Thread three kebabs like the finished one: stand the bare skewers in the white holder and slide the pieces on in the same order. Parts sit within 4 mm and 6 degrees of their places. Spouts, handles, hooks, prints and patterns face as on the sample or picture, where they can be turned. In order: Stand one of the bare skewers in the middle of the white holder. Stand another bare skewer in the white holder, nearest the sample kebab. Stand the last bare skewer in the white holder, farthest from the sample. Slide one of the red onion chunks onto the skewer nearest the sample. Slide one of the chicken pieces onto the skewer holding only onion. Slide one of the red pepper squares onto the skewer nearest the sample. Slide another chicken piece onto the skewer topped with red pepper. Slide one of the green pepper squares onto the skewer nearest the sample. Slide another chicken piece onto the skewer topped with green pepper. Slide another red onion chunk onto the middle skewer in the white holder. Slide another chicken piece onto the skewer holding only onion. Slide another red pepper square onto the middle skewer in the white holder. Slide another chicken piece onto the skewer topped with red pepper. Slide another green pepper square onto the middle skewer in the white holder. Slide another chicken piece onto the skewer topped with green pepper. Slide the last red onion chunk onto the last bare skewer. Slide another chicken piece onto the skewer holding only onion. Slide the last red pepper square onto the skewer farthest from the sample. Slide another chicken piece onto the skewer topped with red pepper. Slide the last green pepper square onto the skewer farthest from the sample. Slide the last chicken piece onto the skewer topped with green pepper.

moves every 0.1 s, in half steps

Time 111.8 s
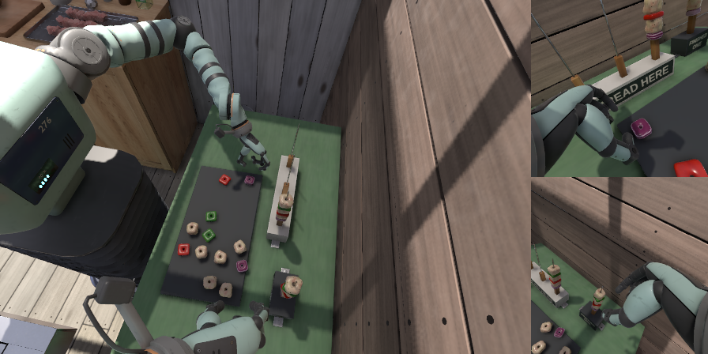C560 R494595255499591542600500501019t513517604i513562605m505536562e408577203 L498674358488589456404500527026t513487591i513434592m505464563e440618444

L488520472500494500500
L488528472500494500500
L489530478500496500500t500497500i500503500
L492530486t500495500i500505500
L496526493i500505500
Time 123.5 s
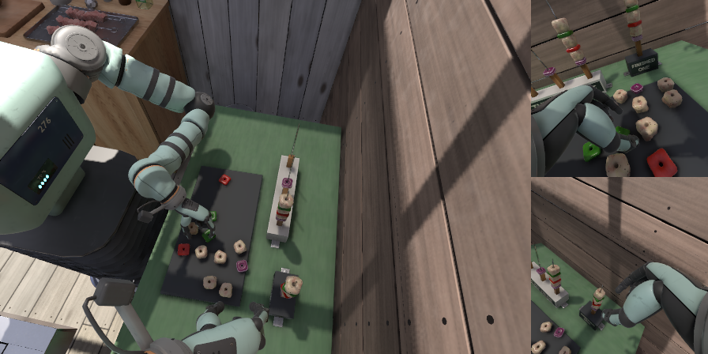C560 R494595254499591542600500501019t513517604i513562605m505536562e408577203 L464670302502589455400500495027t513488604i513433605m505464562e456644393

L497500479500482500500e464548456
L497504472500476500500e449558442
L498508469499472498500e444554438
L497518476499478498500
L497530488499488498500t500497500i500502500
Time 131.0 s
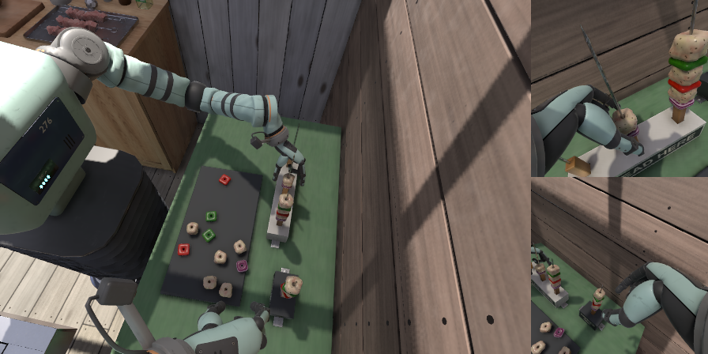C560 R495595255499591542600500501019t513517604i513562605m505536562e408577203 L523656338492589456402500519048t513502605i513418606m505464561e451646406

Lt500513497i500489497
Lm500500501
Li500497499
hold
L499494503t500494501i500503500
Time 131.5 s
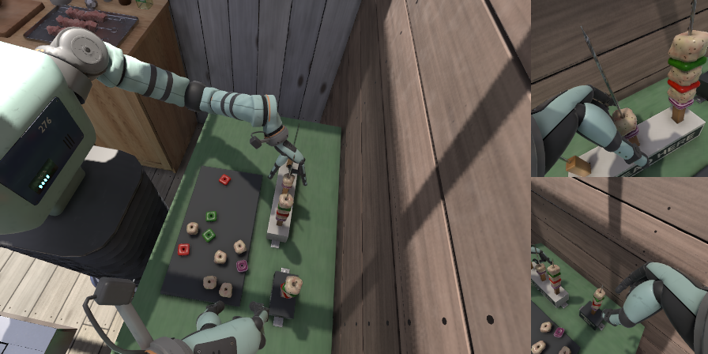C560 R494595255499591542600500501019t513517604i513562605m505536562e408577203 L523655338492589456402500519060t512510603i513412604m505463562e451646406

L494478513504500500500t500490499i500509497
L488460526509500499500t500487494i500512493
L465452535509504499500t500487488i500510489
L438456537508508498500t500489488i500510488
L417474533504512500500t500494496i500503498
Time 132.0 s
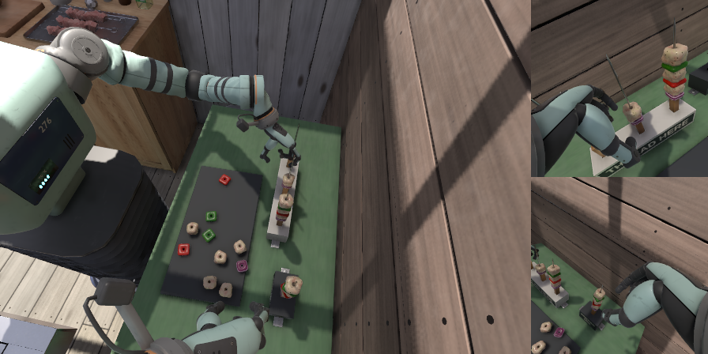C560 R494595255499591542600500501019t513517604i513562605m505536562e408577203 L514646346492592462402501522031t513491593i513431593m505463562e451642414

L405496529498516501500t500496499i501504499m500500499e456516550
L409522527495520503500t500499498i500502498m499500500e441532545
L415544526495520503500t500498497m499500500e432540539
L426562524495518503500i500501498m500500501e425544531
L436574525496518505500m501500500e420544522
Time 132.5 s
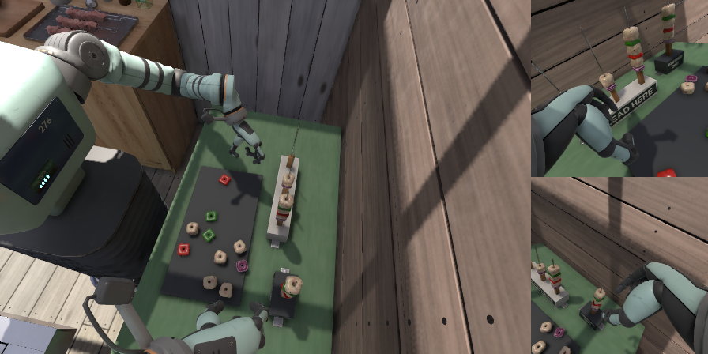C560 R494595255499591542600500501019t513517604i513562605m505536562e408577203 L491657353484590460407500538027t513488591i513433592m505463563e434651426

L440578524496518505500e419540516
L442576523497516502500e418536512
L453562519498514501500
L464544514498510501500
L481524507498506501500
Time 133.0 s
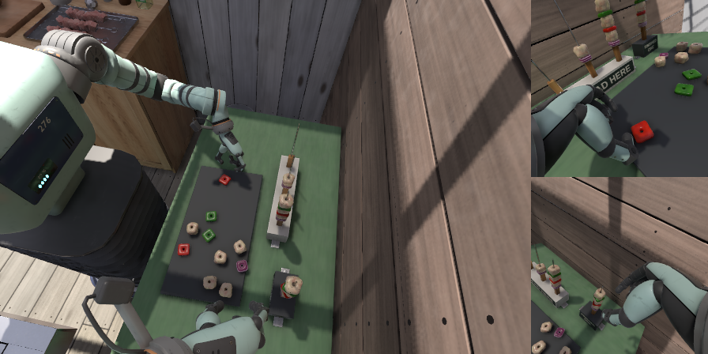C560 R494594255500591542600500501019t513517604i513562605m505536562e408577203 L479674358478589460413500549026t513488590i513433592m506463562e414659430

hold
L498498501
hold
L497498499
L491510489
L485522479
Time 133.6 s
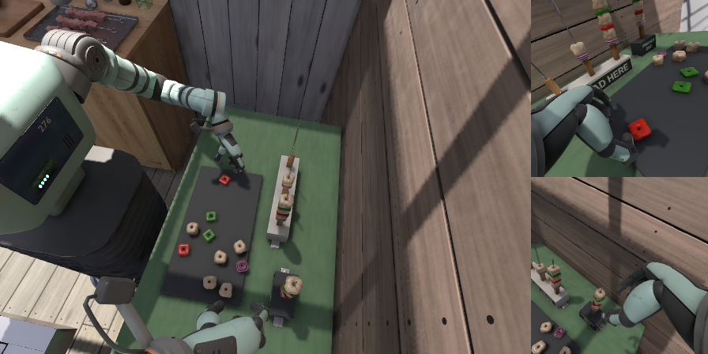C560 R494595255499591542600500501019t513517604i513562605m505536562e408577203 L478675357477589460413500550026t513488590i513433592m506463562e413660429

L484530477
L486532480t500498500i500502500
L490532487t501496500i501505500
L494528494t501496500e484516482
L496516498t501497500i501505500
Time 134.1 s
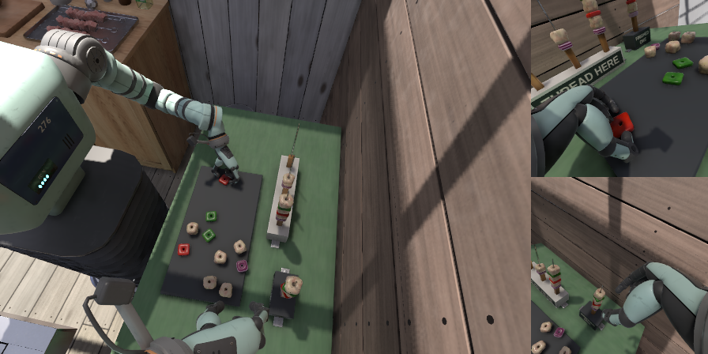C560 R494595255499591542600500501019t513517604i513562605m505536562e408577203 L475684352477589460413500550021t514485590i514437592m506463562e408664424

Lt500498500i500505500
Li500505500
Lt500498500i500505500
Lt500501500i500501500
Lt500497499i500503498m500500499
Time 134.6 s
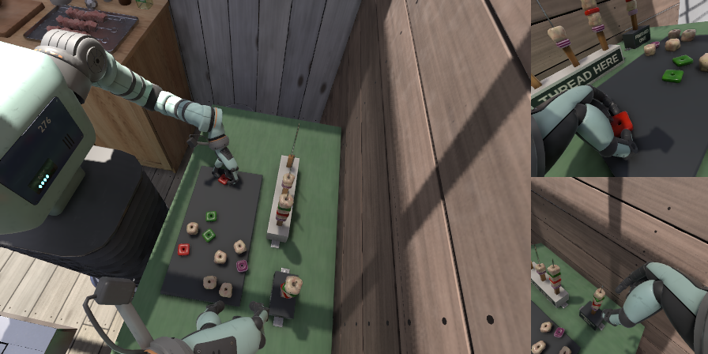C560 R494595255499591542600500501019t513517604i513562605m505536562e408577203 L475685352477589460413500550017t514483591i514443592m506463562e408665424

Lt500494498i501505497m500500497
Lt500493498i501506497
Lt500493498i501508497m500500497
Lt501493498m500500497
L500494500
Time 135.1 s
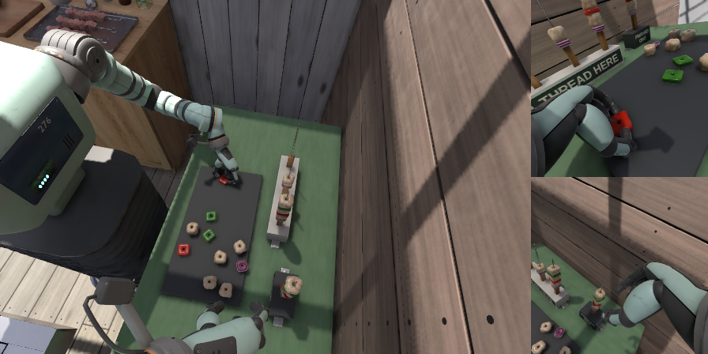C560 R494595255499591542600500501019t513517604i513562605m505536562e408577203 L475685352477589460413500550014t514481591i514443591m506463558e408665424

L500476500500498500500t500495498i501507498m500500497
L501452502500494500500t500497498i501505499
L511428498500492500500m500500498
L524412493500490500500t500496498m500500498e560476503
L538410489500490500500m500500498e575472497
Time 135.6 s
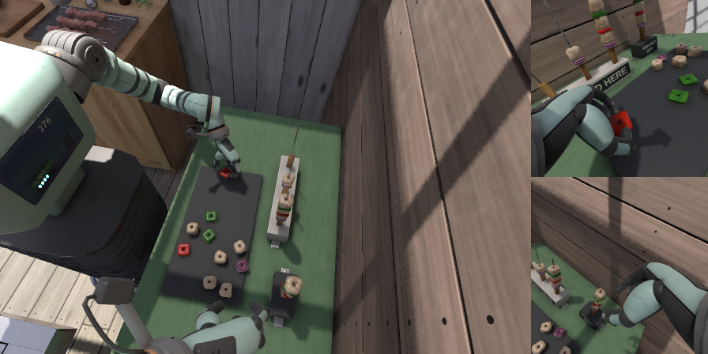C560 R494594255500591542600500501019t513517604i513562605m505536562e408577203 L478671351480589459410500545014t514480591i515443592m506463555e416661426

L548414487500490500500t500495498i501507498m500499498e584464492
L555416486500490500500t500497498i501505498e584460489
L555414486500488500500
L552416485499488498500i500505498
L552416485499490498500
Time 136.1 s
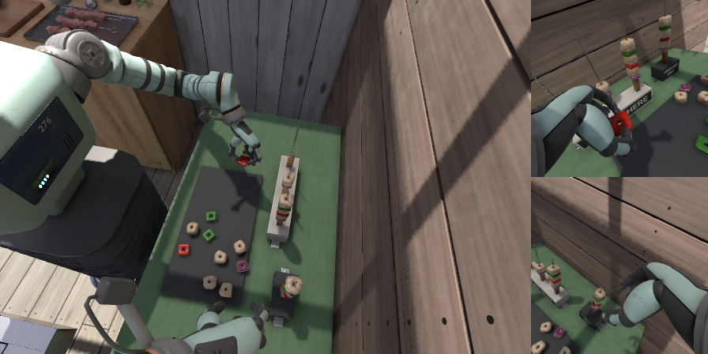C560 R495595255499591542600500501019t513517604i513562605m505536562e408577203 L493648347484589458406500535015t514480591i515443592m506462553e439649423

L552416485500490500500e569446475
L552416485500490500500e564446471
L553416484499490498500
L553420484499488498500
L562436479499488498500t500495497i501506498
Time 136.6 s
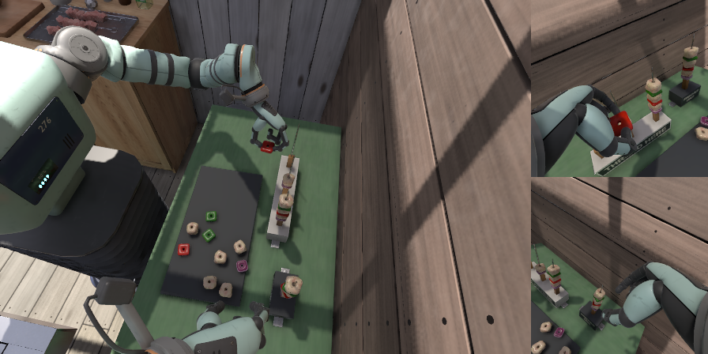C560 R494595255499591542600500501019t513517604i513562605m505536562e408577203 L509626343488589456403499526015t514480591i514443591m506462553e456632416

L570456472499488498500t500494497i501507498
L562482472499490498500t500493497i501508497e530484445
L545502478499492498500t500492497i502509497
L523506488t500491496i502510496
hold
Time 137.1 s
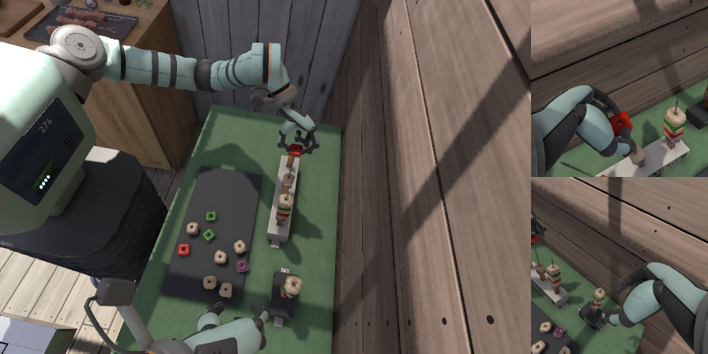C560 R495595254499591542600500501019t513517604i513562605m505536562e408577203 L523622337491589455402499518014t514480591i515444592m506462553e464626406

Lt500494497i500507498
Lt500497498i500504499
hold
Li501505498
L498500501t500496498i501506498
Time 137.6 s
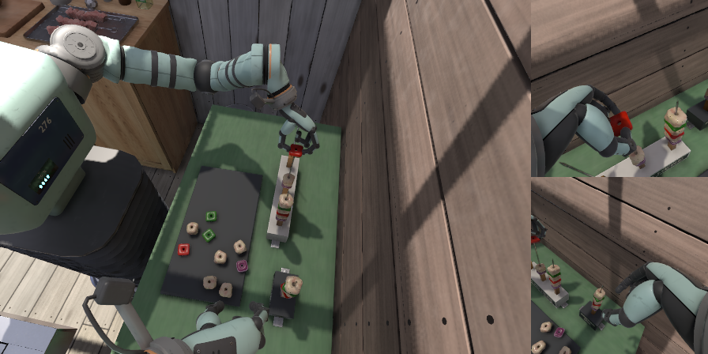C560 R494595255499591542600500501019t513517604i513562605m505536562e408577203 L523622337492589455402500518015t514480591i514443592m506462553e463627406

L497504499
L497510499
L496518500
L496522500
L498526501
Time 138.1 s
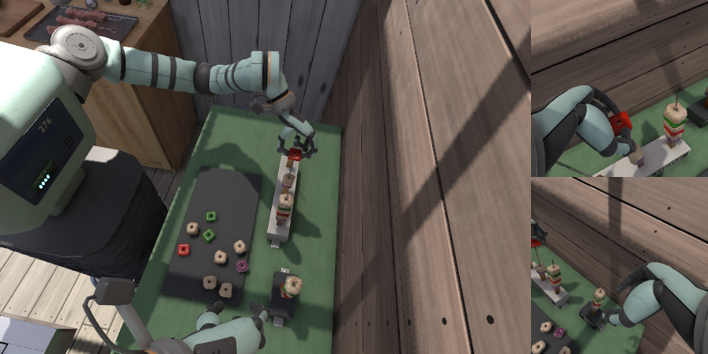C560 R494595255499591542600500501019t513517604i513562605m505536562e408577203 L523626336492589455402500518014t514480591i514443592m506462553e462629406

L498538501t500495497i501507498
L498556501t500493497i501508498
L498568501t500492496i501509497
L500572500t500491496i501510496
L500572500t500490496i502511496
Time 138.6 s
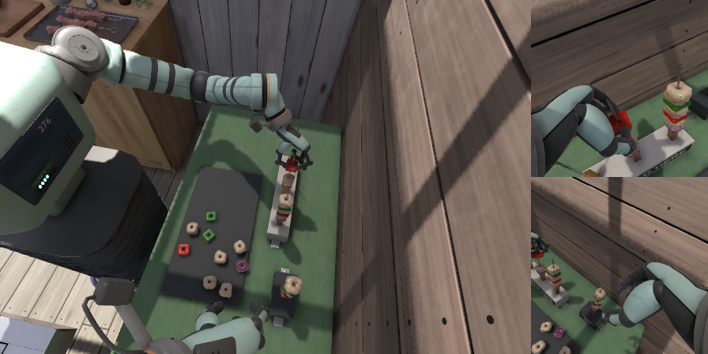C560 R494595255499591542600500501019t513517604i513562605m505536562e408577203 L523640336492589455402500518014t514480591i514444591m506462553e457638406

L498566501t500489495e476540491
L497556499
L498540501
L498522501
L498510501
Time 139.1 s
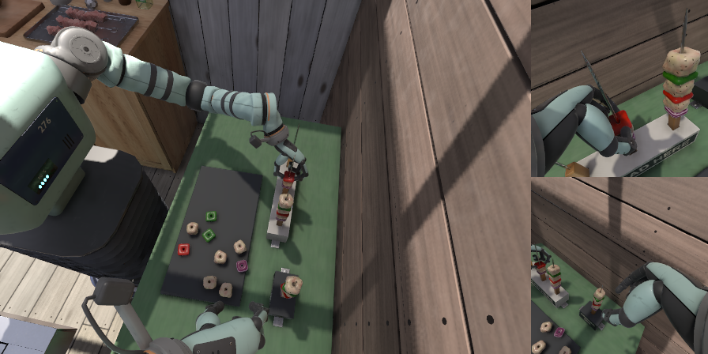C560 R494594255500591542600500501019t513517604i513562605m505536562e408577203 L523652336492589455402500518013t515479590i515444591m506462553e453644405

L498506501
L499500503
L501496502
L500496500
hold
